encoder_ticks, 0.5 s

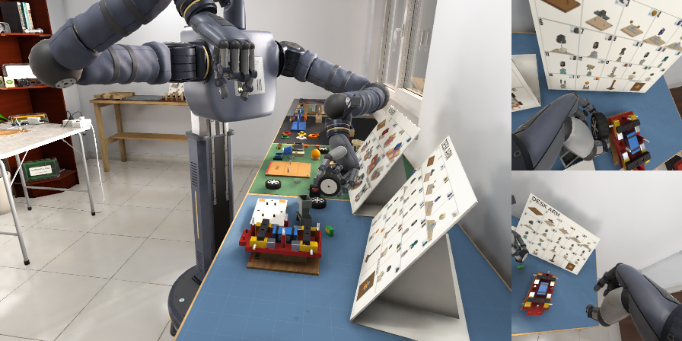R joints 88 77 -57 116 88 -84 25, 470 -330 1142, 0 0 -100, 97 26 0, 16, tips 15 25 124, 15 69 126, 6 44 74, -10 40 66, -22 39 59. L joints 66 29 -83 111 47 -66 146, 495 -55 899, 1 -82 -57, -65 -44 62, 31, tips 16 -15 124, 16 -79 125, 6 -45 62, -10 -43 55, -22 -42 51. Torso joints 680. Base. Camera 980 -722 1216, -71 62 -33, 66 75 0
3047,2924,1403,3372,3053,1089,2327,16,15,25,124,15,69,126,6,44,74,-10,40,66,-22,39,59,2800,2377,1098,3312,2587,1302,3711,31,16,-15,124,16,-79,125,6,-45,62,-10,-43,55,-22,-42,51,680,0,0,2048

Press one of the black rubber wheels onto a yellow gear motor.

3048,2924,1403,3371,3054,1088,2327,16,15,25,124,15,68,126,6,44,74,-10,40,66,-21,40,59,2603,2278,1156,3201,2392,1364,3793,16,20,-51,114,19,-44,115,6,-45,63,-10,-43,56,-21,-41,51,680,0,0,2048
